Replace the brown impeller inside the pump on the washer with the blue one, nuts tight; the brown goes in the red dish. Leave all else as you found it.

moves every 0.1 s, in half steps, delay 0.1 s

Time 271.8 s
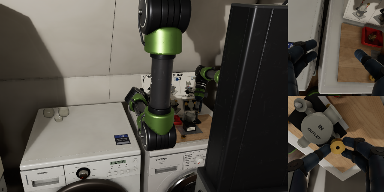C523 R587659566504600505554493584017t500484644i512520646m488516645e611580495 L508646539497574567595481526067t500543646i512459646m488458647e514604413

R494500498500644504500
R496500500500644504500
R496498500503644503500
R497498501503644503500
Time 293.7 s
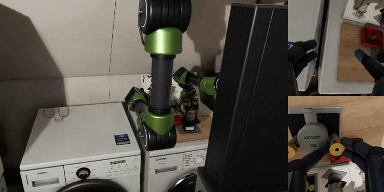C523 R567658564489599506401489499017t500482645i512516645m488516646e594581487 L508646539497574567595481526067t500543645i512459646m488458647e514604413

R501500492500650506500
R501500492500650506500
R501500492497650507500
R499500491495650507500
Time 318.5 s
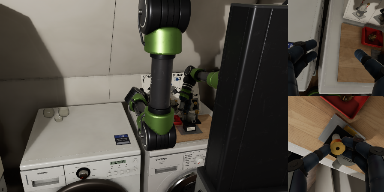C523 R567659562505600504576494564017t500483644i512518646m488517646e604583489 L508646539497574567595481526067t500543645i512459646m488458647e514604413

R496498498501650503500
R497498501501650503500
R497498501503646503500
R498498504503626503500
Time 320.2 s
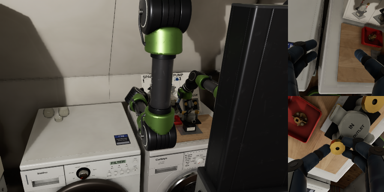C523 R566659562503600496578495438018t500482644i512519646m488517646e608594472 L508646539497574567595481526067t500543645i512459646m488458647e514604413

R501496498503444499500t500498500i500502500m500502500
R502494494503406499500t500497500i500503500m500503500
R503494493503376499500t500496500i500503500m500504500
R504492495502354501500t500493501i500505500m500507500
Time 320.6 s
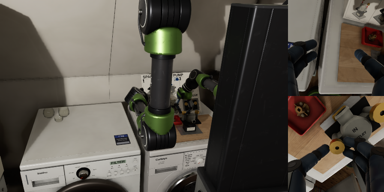C523 R566658561506600499597494476025t500479644i512522647m488520646e607592476 L508646539497574567595481526067t500543646i512459646m488458647e514604413

R504494495499344502500
R502494494499340502500
R502494494499340502500
R502494494499340502500
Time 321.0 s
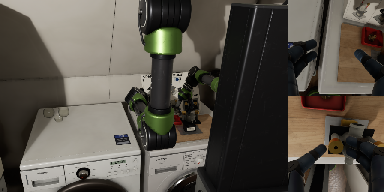C523 R567658561505600505582493557035t500474645i512526647m488526646e604584488 L508646539497574567595481526067t500543646i512459646m488458647e514604413

R504494495500340500500
R504496495498338499500
R506496496499338497500
R506494496499338497500
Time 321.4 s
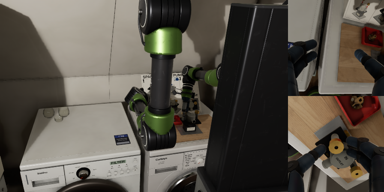C523 R567658562499600508508492599035t500473645i512526647m488526646e598573498 L508646539497574567595481526067t500543645i512459646m488458647e514604413

R506494496500338496500
R507496499500338496500
R506496500500338494500
R506496502500338494500
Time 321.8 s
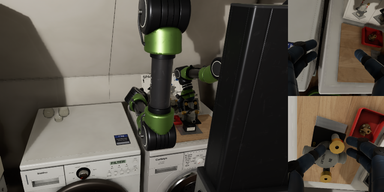C523 R568658562493600505428492569035t500473645i512526647m488526646e593571497 L508646539497574567595481526067t500543645i512459646m488458647e514604413

R503496503502338494500
R503496503502338494500
R503498503504338495500
R501498503504338495500
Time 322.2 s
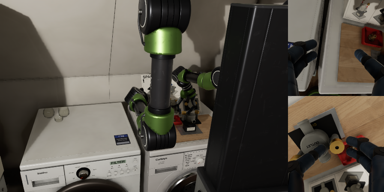C523 R567658562492600498401492489035t500473645i512526647m488526646e594581486 L508646539497574567595481526067t500543646i512459646m488458647e514604413

R501496503504338495500
R499496502505338498500
R499498502505342498500
R499500502506362500500
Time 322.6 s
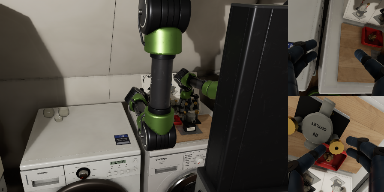C523 R567658562497600493445492417035t500473645i512526647m488526646e599590475 L508646539497574567595481526067t500543646i512459646m488458647e514604413

R500498504506390500500
R500498504506430500500
hold
hold
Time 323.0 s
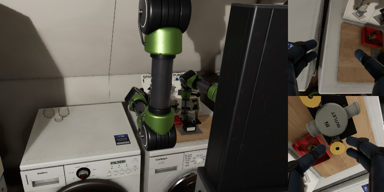C523 R567658563500600494490494401035t500473645i512526647m488526646e603593471 L508646539497574567595481526067t500543646i512459646m488458647e514604413

hold
hold
hold
Rt500504500i500496500m500496500
Rt500505500i500490500m500490500
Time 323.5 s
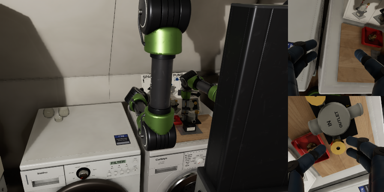C523 R567658563500600495492495400034t500474645i512525647m488525646e603594471 L508646539497574567595481526067t500543645i512459646m488458647e514604413

Ri500495500m500496500
Rt500505500i500495500m500495500
R501498498t500505500i500500499m500501500
Rt500501500i500498500m500499500
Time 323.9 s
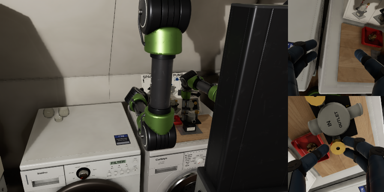C523 R567658563500600495492495400022t500481645i512520647m488520647e603594471 L508646539497574567595481526067t500543645i512459646m488458647e514604413

Rt500507497i500492498m500493498
Rt500516492i500484494m500485494
R501498498500504500500t500518492i500483494m500484494
R501498498500522500500t500517492i500483493m500485494
R501498498499548502500t500519491i500481493m500483494
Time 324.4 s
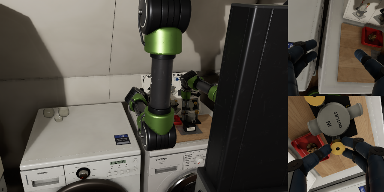C523 R567658563500600495491495401017t500484644i512518646m488518646e603593471 L508646539497574567595481526067t500543645i512459646m488458647e514604413

R503498497499584502500i500481492m500482493
R503498497500614500500t500521489i500480491m500481492
R504498495500634500500t500524487i500478490m500479491
R506498496501644498500t500525486i500477490
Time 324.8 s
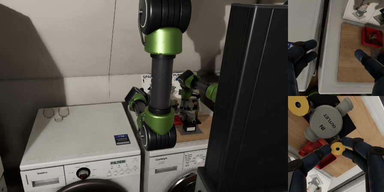C523 R567659563496600494448493415016t500484643i512517646m488517646e599590475 L508646539497574567595481526067t500543646i512459646m488458647e514604413

R506498496501648498500t500526486m500478490
R505498493501650498500i500476490
R505498493499650497500
R505498493499650497500
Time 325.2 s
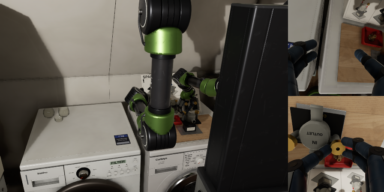C523 R568659562493600499403493478015t500484643i512517646m488517645e594582486 L508646539497574567595481526067t500543645i512459646m488458647e514604413

R505498493497650497500
R504498491496650498500
R504498491496650498500
R504498491497650501500
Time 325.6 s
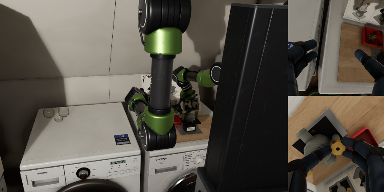C523 R567659562495600504417493556015t500484643i512517646m488517645e591571497 L508646539497574567595481526067t500543646i512459646m488458647e514604413

R504498491497652501500
R502498490497652501500
R502498490495652502500
R501498492495650502500
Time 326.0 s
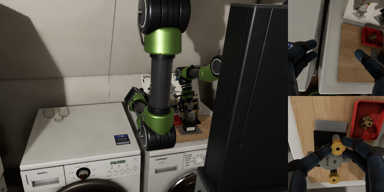C523 R567659561499600508484492598015t500485643i512518646m488517646e596570499 L508646539497574567595481526067t500543645i512459646m488458647e514604413

R501498492497650503500
R499498493497650503500
R499498493498652504500t500525487i500476489
R498498495498652506500
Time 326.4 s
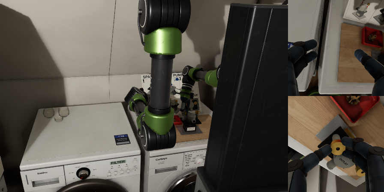C523 R567659561505600505561493579015t500485643i512518646m488517646e602580491 L508646539497574567595481526067t500543645i512459646m488458647e514604413

R498498495500652506500
R497498497500650504500
R496498498500650504500
R496498498500646504500
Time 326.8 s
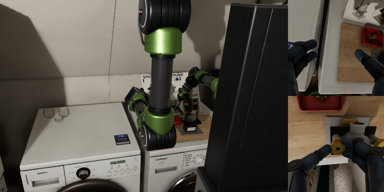C523 R567659561507600500599493509015t500484643i512518646m488517645e607590480 L508646539497574567595481526067t500543646i512459646m488458647e514604413

R496498498502628505500
R496498498503602503500
R496498498503566503500
hold
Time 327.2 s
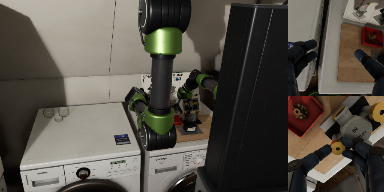C523 R567659562505600496584494445015t500485643i512517646m488517646e608594473 L508646539497574567595481526067t500543646i512459646m488458647e514604413

R496498498
hold
hold
R498498499502502501500
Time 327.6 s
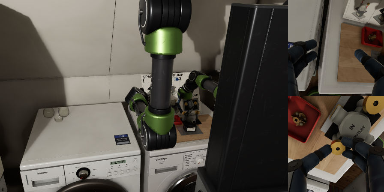C523 R566659562504600496578494438015t500485643i512517646m488517646e608594472 L508646539497574567595481526067t500543646i512459646m488458647e514604413

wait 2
R499498497502498501500t500519491i500481492m500482492
R499498497502492501500t500507498i500493498m500494498
R499496497502472501500t500499500i500501500m500501500
R500496496500448500500t500498500i500502500m500502500
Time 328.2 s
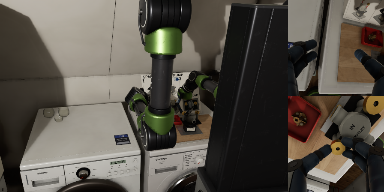C523 R566659562504600497579495439017t500484643i512518646m488518646e608594472 L508646539497574567595481526067t500543646i512459646m488458647e514604413

R500494494500412500500t500497500i500503500m500503500
R501492492500382500500t500497500i500503500m500504500
R503492493500362500500t500493501i500505500m500505500
R503494493499354502500t500493501m500504500
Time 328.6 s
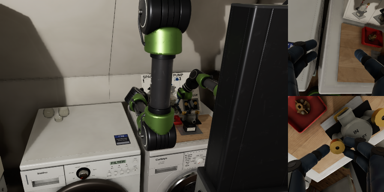C523 R566658561506600499598494483025t500480644i512522646m488522646e607591478 L508646539497574567595481526067t500543645i512459646m488458647e514604413

R502496494499350502500t500495501
R502496494499348502500m500502501
R502496494497348501500t500499501
R505496493497346501500
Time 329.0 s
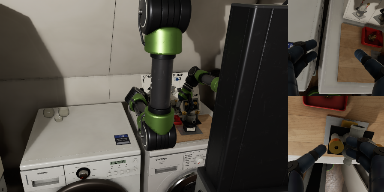C523 R567658561505600505580493560035t500474645i512526646m488525646e604582489 L508646539497574567595481526067t500543646i512459646m488458647e514604413

R505494493496346500500
R504494495496348498500
R506494496496348498500
R506496496499348497500
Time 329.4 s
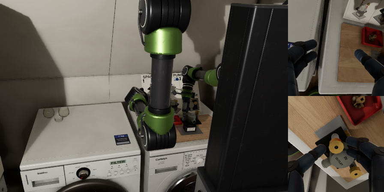C523 R567658561500600507509493599035t500473645i512526646m488526647e597572499 L508646539497574567595481526067t500543645i512459646m488458647e514604413

R505496498499346497500
R505496498499346497500
R504496500499346497500
R504496500502348496500
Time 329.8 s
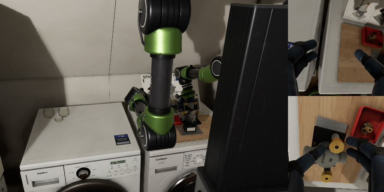C523 R568658561495600504432493573035t500473645i512526646m488526647e592572497 L508646539497574567595481526067t500543646i512459646m488458647e514604413

R504498502502348496500
R501498503503348497500
R501498503503346497500
R502498501503346497500
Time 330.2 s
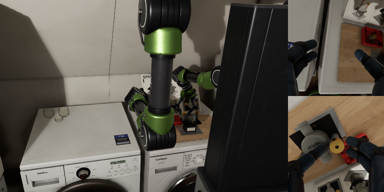C523 R567658562493600499400493499035t500473645i512526646m488526647e594582486 L508646539497574567595481526067t500543646i512459646m488458647e514604413

R502496501503346497500
R500498500503346497500
R498498499504346500500
R497500501504352500500
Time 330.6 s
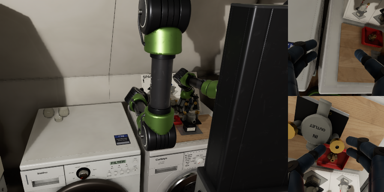C523 R567658562496600494435493425035t500473645i512526646m488526647e599590475 L508646539497574567595481526067t500543645i512459646m488458647e514604413

R497500501506372500500
R499500502506398500500
R499500502504434502500
hold
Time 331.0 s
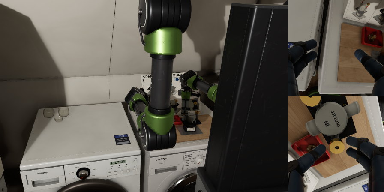C523 R567658562500600494496494400035t500473645i512526646m488526647e604594470 L508646539497574567595481526067t500543646i512459646m488458647e514604413

hold
hold
R501498498502498501500
hold
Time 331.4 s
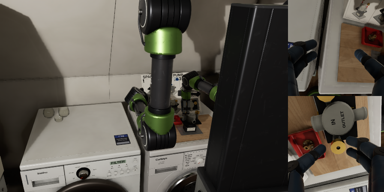C523 R567658562500600495506495400035t500473645i512526646m488526647e605594470 L508646539497574567595481526067t500543646i512459646m488458647e514604413

R502498496
hold
Rt500504500i500496500m500495500
Rt500512500i500488500m500488500
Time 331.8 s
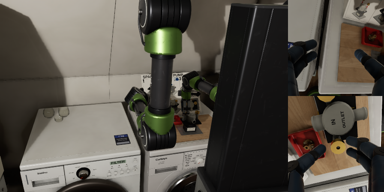C523 R567658562500600495507495400035t500473645i512526646m488526647e605595469 L508646539497574567595481526067t500543645i512459646m488458647e514604413

Rt500512500m500488500
Rt500505499i500497499m500496499
Rt500515492i500487494m500488494
Rt500528482i500476488m500477488
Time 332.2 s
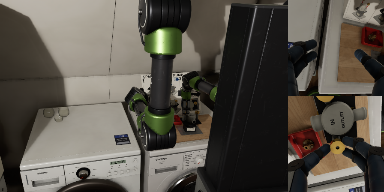C523 R567658562500600495507495400020t500482646i512520647m488518647e605595469 L508646539497574567595481526067t500543646i512459646m488458647e514604413

Rt500534477i500471485m500472485
R501502498t500535476i500469484m500470484
R502508496500502500500i500468483
R502510494500506500500m500469483
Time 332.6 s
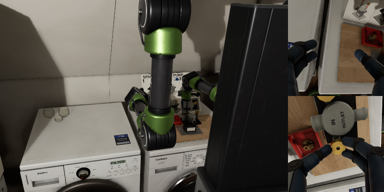C523 R567659562500600495507495400015t500485643i512518646m488516645e605594469 L508646539497574567595481526067t500543645i512459646m488458647e514604413

R502512494500514500500
R502514496500524500500
R502512496500534500500
R503512497500542500500
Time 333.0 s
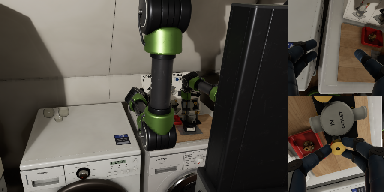C523 R567659562500600495499495400015t500485642i512518645m488516645e604594470 L508646539497574567595481526067t500543645i512459646m488458647e514604413

R503512497500544500500
R503510497500546500500
R504510495500546500500
R504510495500546500500
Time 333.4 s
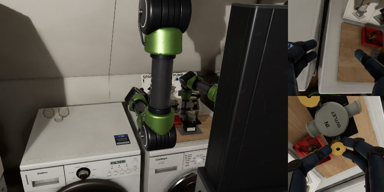C523 R567659562499600495476495403015t500485642i512518645m488516645e602593472 L508646539497574567595481526067t500543646i512459646m488458647e514604413

R504510495500546500500
R504510495500546500500
R504510495500548500500
R505508493500548500500t500533479i500466483m500472485
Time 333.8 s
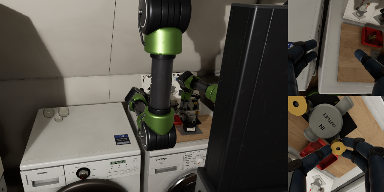C523 R567660563497600496454495411013t500486642i512519645m488514644e600591474 L508646539497574567595481526067t500543646i512459646m488458647e514604413

R505508493500546500500
R505508493499534497500
hold
hold
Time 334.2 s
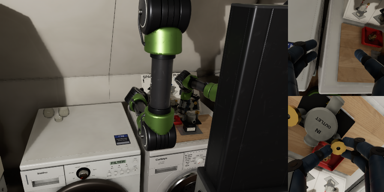C523 R567660563496600496436495423013t500486641i512519645m488514645e599590476 L508646539497574567595481526067t500543645i512459646m488458647e514604413

hold
R503508493500504500500
hold
Rt500532480i500466482
R504508495500504500500
